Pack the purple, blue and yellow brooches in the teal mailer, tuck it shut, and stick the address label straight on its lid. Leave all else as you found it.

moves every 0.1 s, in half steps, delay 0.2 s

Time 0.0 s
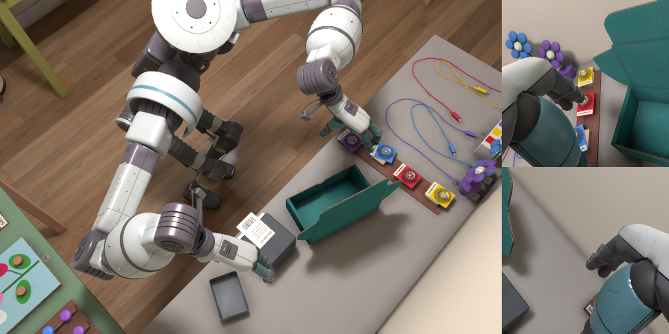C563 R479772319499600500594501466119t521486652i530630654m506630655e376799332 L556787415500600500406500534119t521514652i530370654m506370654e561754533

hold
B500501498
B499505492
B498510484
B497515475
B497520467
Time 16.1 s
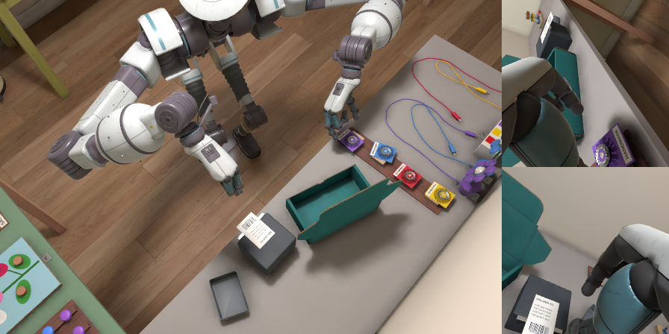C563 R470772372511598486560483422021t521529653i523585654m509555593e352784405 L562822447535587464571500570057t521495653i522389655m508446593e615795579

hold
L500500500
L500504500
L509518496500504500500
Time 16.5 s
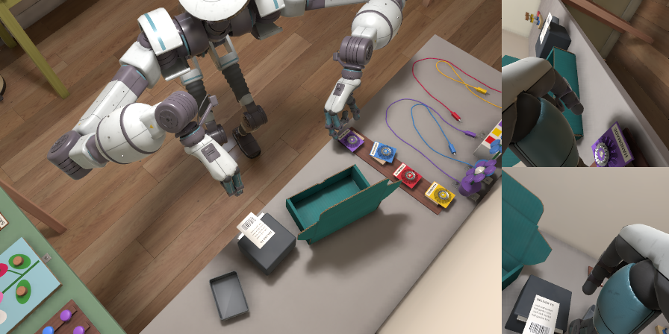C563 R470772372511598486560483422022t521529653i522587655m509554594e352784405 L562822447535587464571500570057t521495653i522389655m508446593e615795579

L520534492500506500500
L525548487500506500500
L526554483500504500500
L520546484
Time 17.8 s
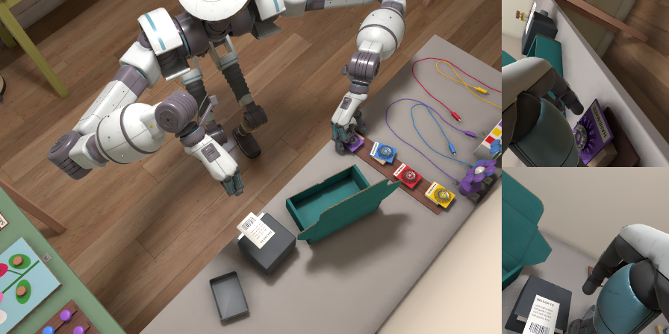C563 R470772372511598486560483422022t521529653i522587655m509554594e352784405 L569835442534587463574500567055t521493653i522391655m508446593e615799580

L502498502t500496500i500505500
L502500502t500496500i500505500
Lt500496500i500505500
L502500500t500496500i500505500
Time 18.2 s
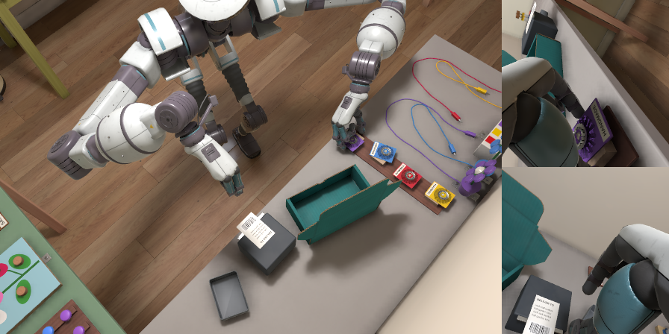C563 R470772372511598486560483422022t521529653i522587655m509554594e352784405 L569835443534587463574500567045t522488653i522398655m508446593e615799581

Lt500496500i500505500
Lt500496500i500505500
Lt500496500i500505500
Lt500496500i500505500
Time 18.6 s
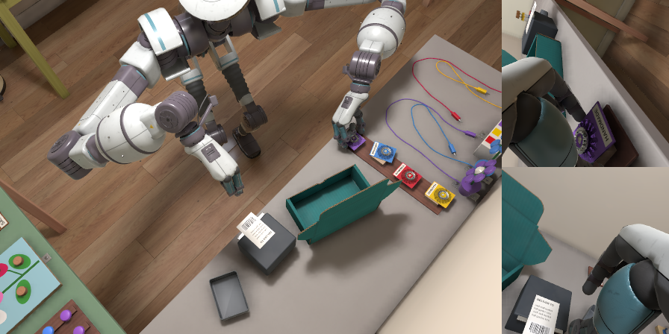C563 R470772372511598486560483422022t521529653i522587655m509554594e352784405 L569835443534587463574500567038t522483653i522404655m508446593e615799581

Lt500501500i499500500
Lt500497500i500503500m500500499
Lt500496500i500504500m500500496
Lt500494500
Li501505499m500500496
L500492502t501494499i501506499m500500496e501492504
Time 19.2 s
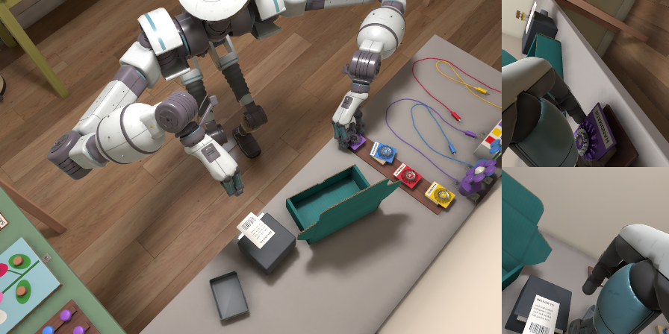C563 R470772372511598486560483422022t521529653i522587655m509554594e352784405 L569835443534587463574500567035t521481653i521406655m508446590e615799581

L497482505500502500500m500500496e500490502
L496460509502504502500m500500496e500488502
L497440514505506505500e500480500
L500424510509510506500e503480486
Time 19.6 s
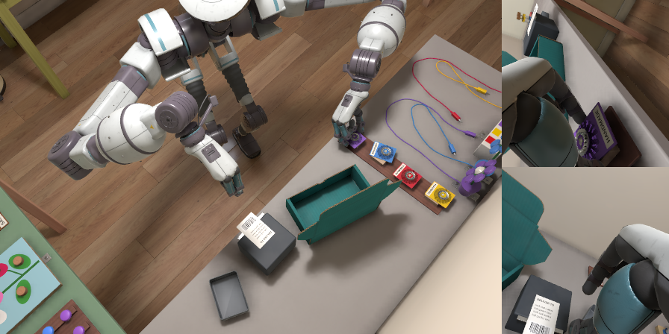C563 R470772372511598486560483422022t521529653i522587655m509554594e352784405 L569831444533587463575500566034t522481653i522407654m508446585e615797582

L500420500513514509500
L492438470515514509500
L484460438513512507500
L477484410509510506500
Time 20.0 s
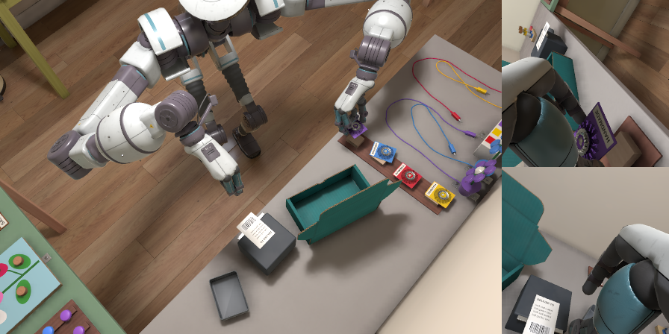C563 R470771372511598486560482422022t521529653i522587655m509554594e352784405 L568816444525591467580500560034t522481653i522407654m508446584e616794575

L474494397507508504500e500500378
L470498394505506503500e492494376
L470498394505506503500
L470500394505508503500
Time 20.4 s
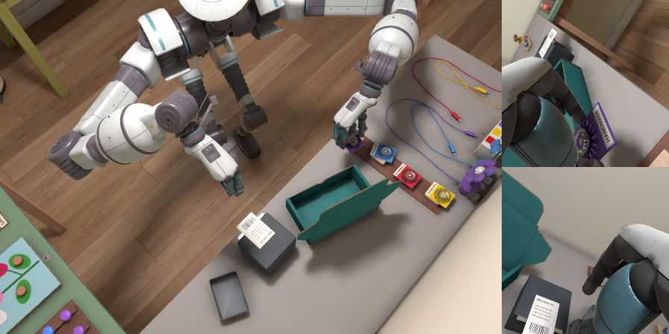C563 R470772372511598486560483422022t521529653i522587655m509554594e352784405 L563814424520594471584499554034t522481653i522407654m508446584e616794550

L473502393505508503500
L473502393505506503500e468496385
L472502394504506503500e464494393
L471508402504506503500e461498400
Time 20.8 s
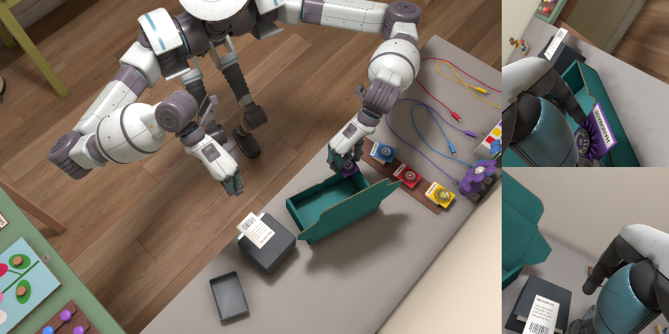C563 R470772372511598486560483422022t521529653i522587655m509554594e352784405 L557814402515596475587499550034t522481653i522407654m508446584e611794524

L472518415502506502500e464504417
L478542436
L482562458500500500500
L487572475
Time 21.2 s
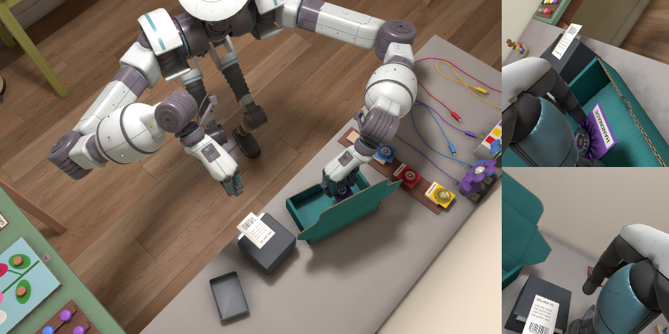C563 R470772372511598486560483422022t521529653i522587655m509554594e352784405 L551818384512597477589500546034t522481653i522407654m508446584e604795507

L489568485
L493558493e500524502
L495544497e501516504
L498528500e501510504
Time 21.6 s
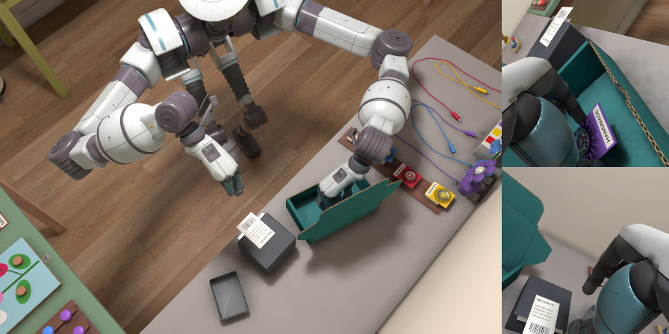C563 R470772372511598486560483422022t521529653i522587655m509554594e352784405 L549832381512597478589500546034t522481653i522407654m508446584e602801504

L500518500
L502508500
hold
hold
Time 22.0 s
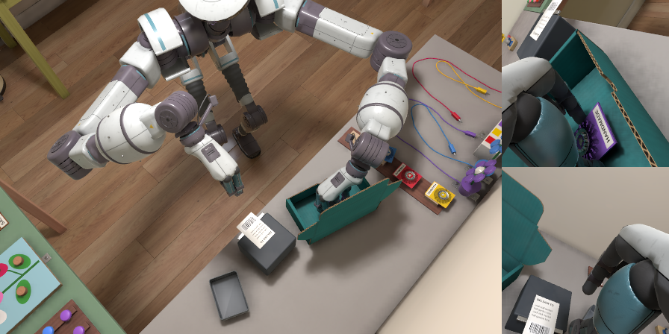C563 R470772372511598486560483422022t521529653i522587655m509554594e352784405 L549837380512597477589500546034t522481653i522407654m508446584e602803505

hold
L500498500t499497500i500503500
Lt501500500i500501500
L500496500t500501500i500499500
L500494500
L502484502t500501500i500499500
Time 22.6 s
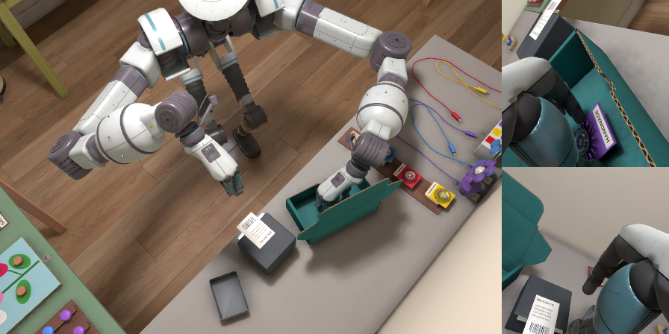C563 R470772372511598486560483422022t521529653i522587655m509554594e352784405 L549837380512597477589500546036t522482653i521406655m508446584e602803505

L505468507t500501500i500499500
L512436513t500505500i500494500
L516412520t500508500i500491500m500500504e508458512
L524410531498496500500t500510500i500488500m500500507e515454526
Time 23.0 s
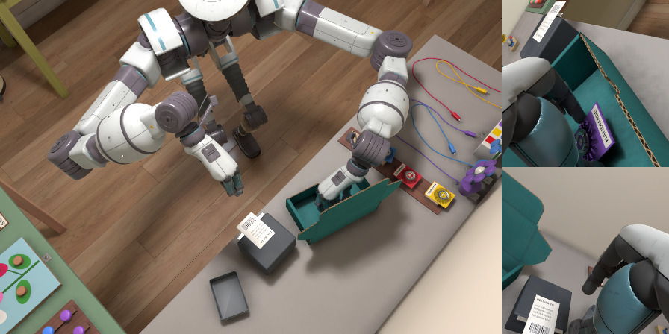C563 R470772372511598486560483422022t521529653i522587655m509554594e352784405 L549832381512597477589500546037t522483653i521405655m508446584e603800505

L533428547498492498500t500511500i500488500m500500507e524462546
L548460567497486495500t500511500i500488500m500500505e534482574
L561482584495480495500t500509500i500491500e540492598
L567498595495478495500t500505500e540498614
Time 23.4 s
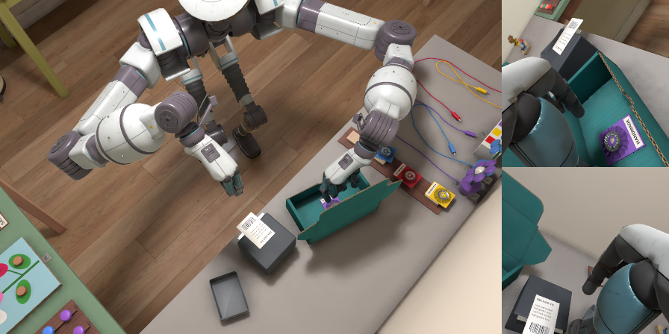C563 R470772372511598486560483422022t521529653i522587655m509554594e352785405 L555815389514596476587499550056t522494653i521390655m508446591e607793515

L566498597493478495500e536498624
L564502597493476493500e529496622
L563502592495476493500
L562502590495476493500
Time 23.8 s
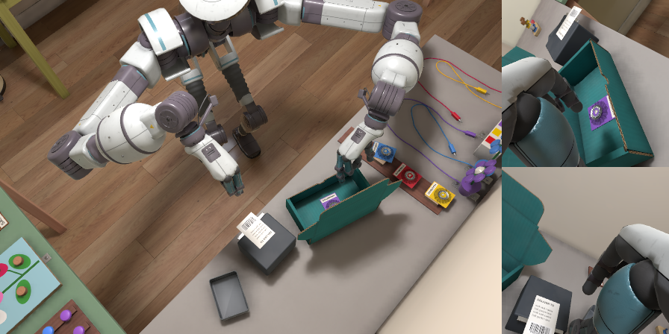C563 R471772372511598486560483422022t521529653i522587655m509554594e352785405 L569814408522594474578499563066t522501653i521384655m508446592e615792540

L561508584495476493500
L551518563493474493500
L541530539491470492500
L529542516492468490500
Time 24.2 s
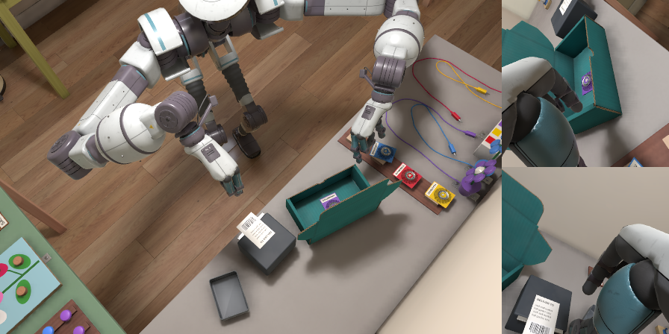C563 R470772372511598486560483422022t521529653i522587655m509554594e352784405 L582815427532591475565498576066t522501653i521384655m508446592e617793562

L522546504492470490500
L513538498493476493500
L508524500495484495500e499500504
L504510499
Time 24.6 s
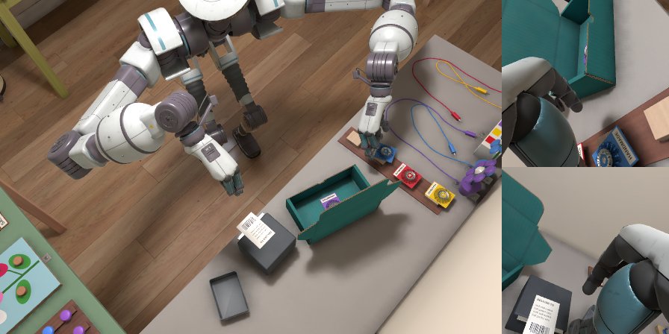C563 R470772372511598486560483422022t521529653i522587655m509554594e352784405 L588823430543588478547500588066t522501653i521384655m508446592e616796568

hold
L498500500500500500500
hold
hold
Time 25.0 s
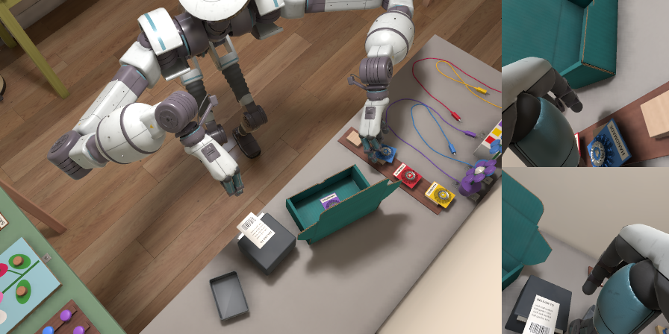C563 R470772372511598486560483422022t521529653i522587655m509554594e352784405 L589825430545587479543500591066t522501653i521384655m508446592e616795568

L511524494t500498500i500501500
L520544490t500494500i500504500
L525554489
L520542492t500495500i500504500
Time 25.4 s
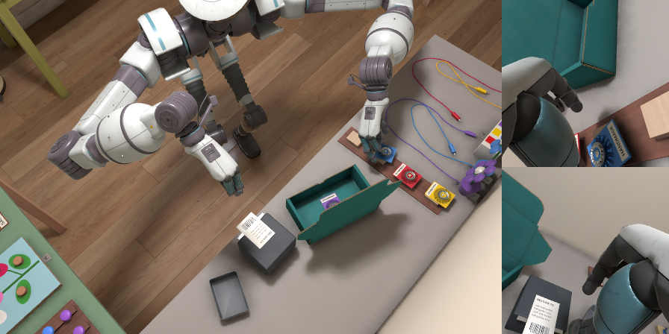C563 R470772372511598486560483422022t521529653i522587655m509554594e352784405 L590828429545587479542500591065t522500653i521384655m508446592e616797568

L511526496t500495500i500504500
Lt500495500i500504500
L498500498t500495500i500504500
L496500497t500495500i500504500
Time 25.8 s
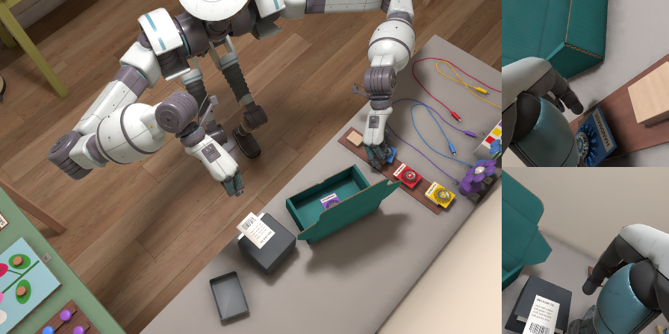C563 R471772372511598486560483422022t521529653i522587655m509554594e352784405 L593835428545587479542500591056t522494653i521389655m508446592e616799568

L497500495t500495500i500504500
L499500496t500496500i500504500
L499500496t500496500i500504500
L499500496t500496500i500505500
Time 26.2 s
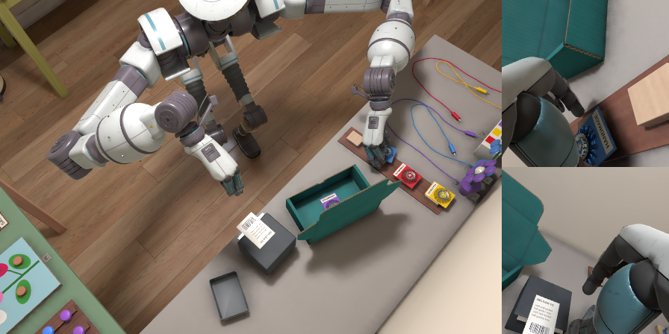C563 R470772372511598486560483422022t521529653i522587655m509554594e352784405 L593835427545587479542500591047t522488653i522394655m508446592e616799567

Lt500496500i500505500
Lt500496500i500505500
Lt500496500i500505500
Lt500496500i500505500
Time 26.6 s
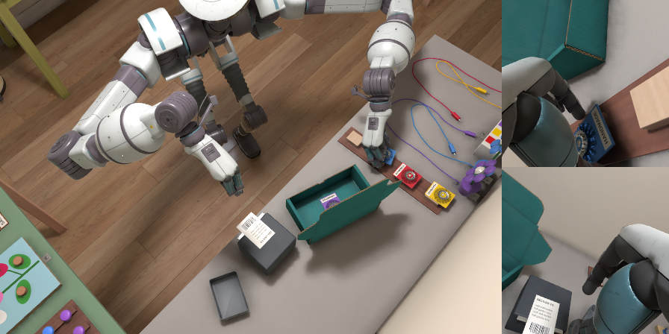C563 R470772372511598486560483422022t521529653i522587655m509554594e352784405 L593835427545587479542500591040t522484653i522400655m508446592e616799567

Lt499496500i500505500
Lt499496500i500500499
Lt499500500i500502500
Lt501497500i501505500m500500498
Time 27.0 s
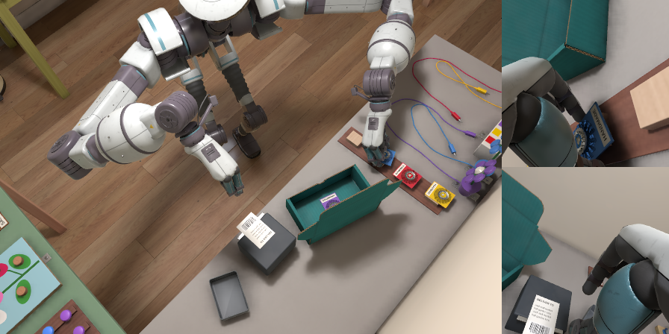C563 R470772372511598486560483422022t521529653i522587655m509554594e352784405 L593835427545587479542500591035t522480653i521403655m508446592e616799567

Lm500500496
Lt501496500i501506500
L500498500i500506499m500500496
L497492504m500500496
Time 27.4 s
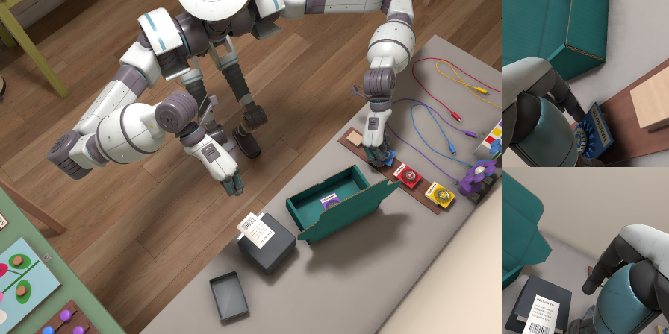C563 R470772372511598486560483422022t521529653i522587655m509554594e352784405 L593835427545587479542500591034t522480653i522404655m508446590e616799567

L495480505m500500496
L490462508500506500500t500495499
L484446507500512500500m500499498e500478500
L476434505500522500500
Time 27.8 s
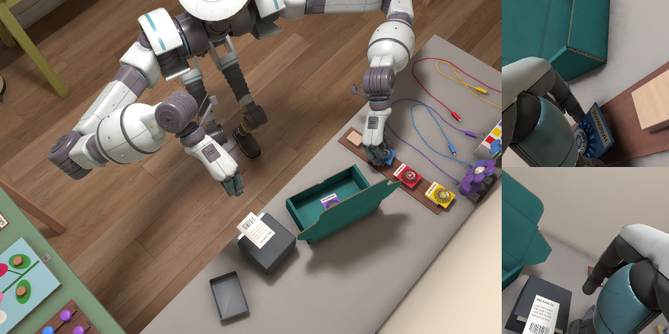C563 R470772372511598486560483422022t521529653i522587655m509554594e352784405 L592833427545587478543500590034t522480654i521405654m509446585e616798567

L468430498500530500500
L460438484500534500500
L452452466500532500500
L444474442502528500500
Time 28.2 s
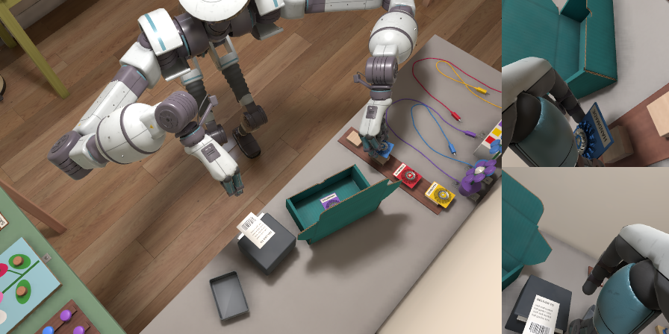C563 R470772372511598486560483422022t521529653i522587655m509554594e352784405 L586819427541586471558500582035t522480653i521405654m508445583e617794565

L438490422502526500500e496494407
L434500413500526500500e491496400
L432498411500524500500e488500400
L432500413500524502500e480502394
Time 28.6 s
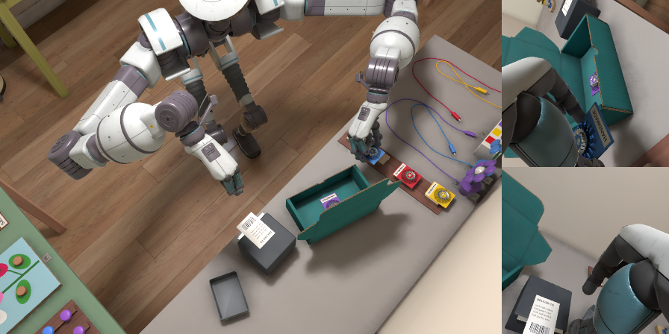C563 R470772372511598486560483422022t521529653i522587655m509554594e352784405 L574814414534587464573500568035t522480653i521405654m508445583e616793548

L432500411498524500500
L436506414498522500500
L438514420500520500500
L451532437500516500500
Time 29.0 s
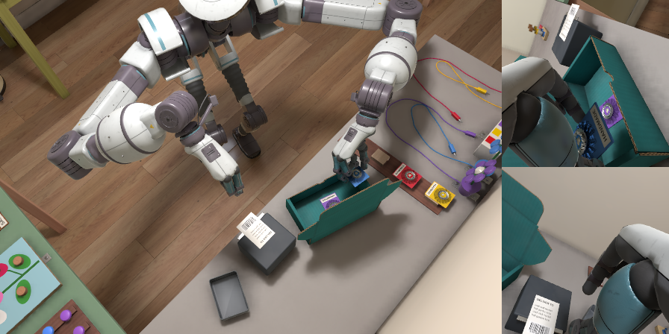C563 R470772372511598486560483422022t521529653i522587655m509554594e352784405 L560814396527587458584500554035t522480653i521405654m508445583e611794526

L464554456498510500500e482522456
L477570473e490526478
L485572483e494530489
L490562490e498530500
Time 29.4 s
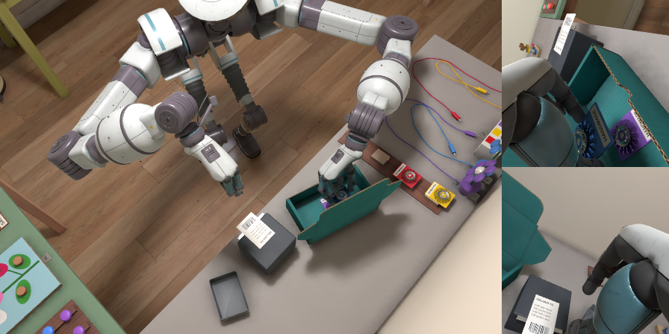C563 R470772372511598486560483422022t521529653i522587655m509554594e352784405 L550823383523587456589499546035t522480653i521405654m508445583e607798515

L495550495e500522502
L498532500
L500520502
L500508500
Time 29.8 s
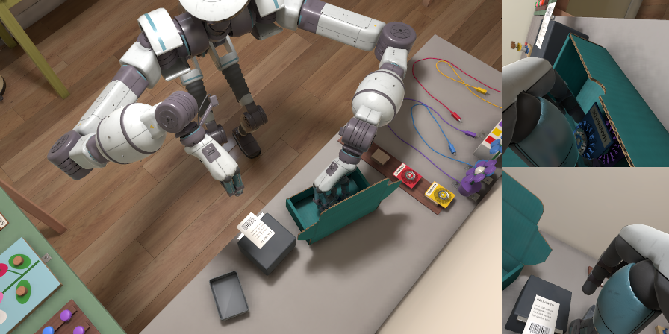C563 R470772372511598486560483422022t521529653i522587655m509554594e352785405 L549835381523587456589500546035t522480653i521405654m508445583e607803514

hold
hold
hold
L500498500t500498500i500502500
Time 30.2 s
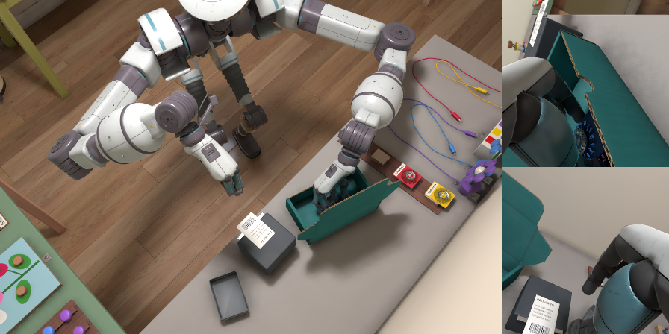C563 R470772372511598486560483422022t521529653i522587655m509554594e352784405 L549836381523587456589500546035t522480653i521405654m508445583e607803514

Lt500501500i500501500
L500496500i500499500
L500494500t500501500
L502486502i500499500
L505474507t500501500i500498500
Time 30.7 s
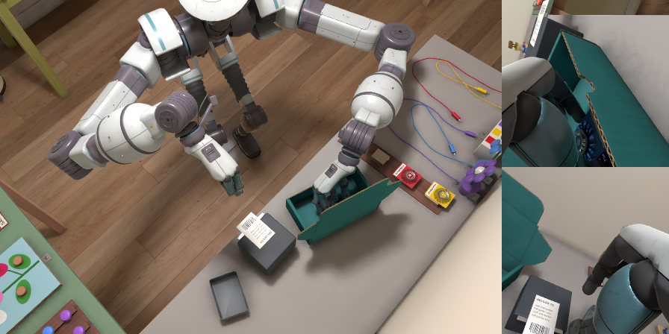C563 R470772372511598486560483422022t521529653i522587655m509554594e352784405 L549836381523587456589500546037t522481653i521404654m508445583e607803514

L510446512t500505500i500495500
L515422515t500508500i500492500m500501505e507464514
L527414520500498500500t500511500i500489500m500500507e510460520
L540424524500496500500t500511500i500489500m500500507e510466522
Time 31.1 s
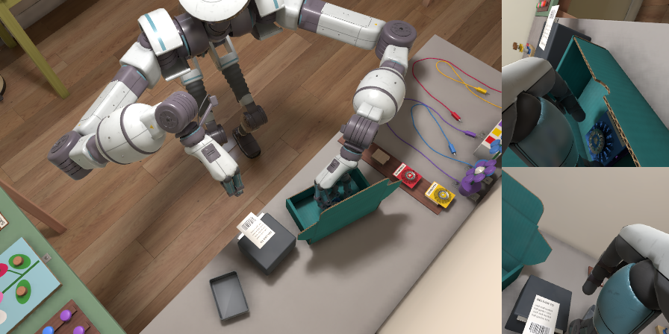C563 R470772372511598486560483422022t521529653i522587655m509554594e352784405 L551826383523586455589500546043t522485653i521399655m508445584e608799516

L561454531502494500500t500508500i500492500m500500505e515482538
L580476537502492500500e520492555
L594494539500490500500i500498500e522500566
L598496542500488500500m500500501e520502565
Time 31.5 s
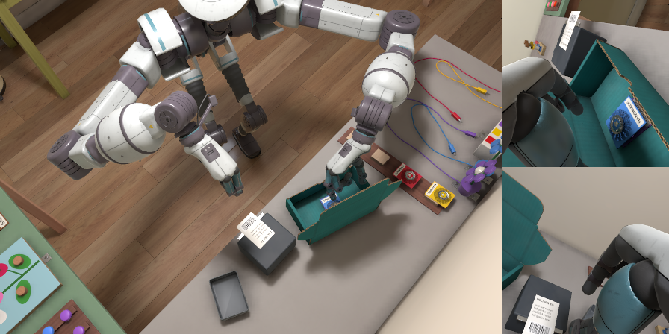C563 R470772372511598486560483422022t521529653i522587655m509554594e352785405 L562815389525587457587500550059t522496653i521388655m508446592e611794524

L598500542500488500500e518502565
L598500542500488500500e515502566
L598502540500488500500e512502562
L600502540500488500500e511500559
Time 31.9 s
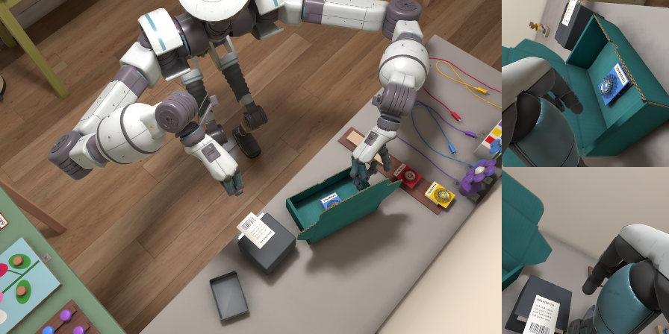C563 R470772372511598486560483422022t521529653i522587655m509554594e352785405 L583814399528586458582500557060t522497653i521387655m508446593e614795537

L598502538502488500500
L596502531500488500500
L588510509500488498500
L582522488500486498500
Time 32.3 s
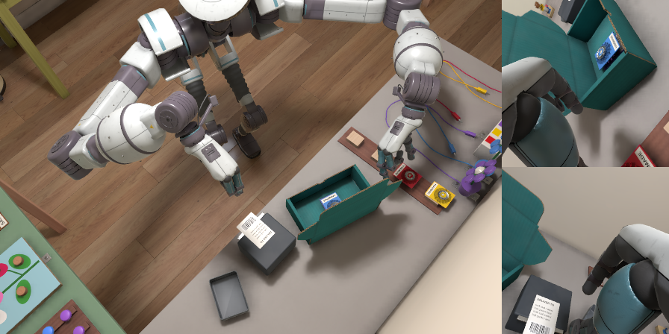C563 R470772372511598486560482422022t521529653i522587655m509554594e352785405 L603814407531587461578501563060t522497653i521387655m508446593e616795548

L575530462502486498500e496504471
L571534449500486500500e494502458
L567534442500486500500
L562534447500486498500
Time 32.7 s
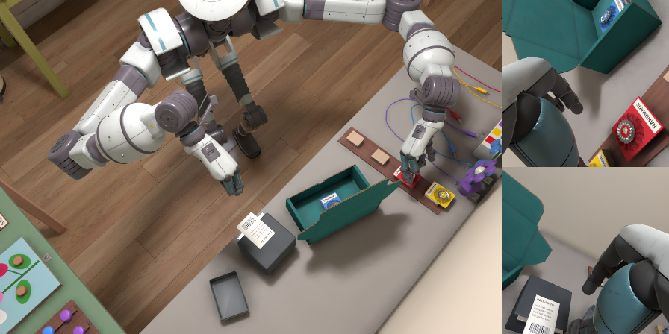C563 R470772372511598486560483422022t521529653i522587655m509554594e352784405 L619820401534587465571500570060t522497653i521387655m508446593e615797544

L545524458498490498500
L528514473498492498500
L513506488
hold
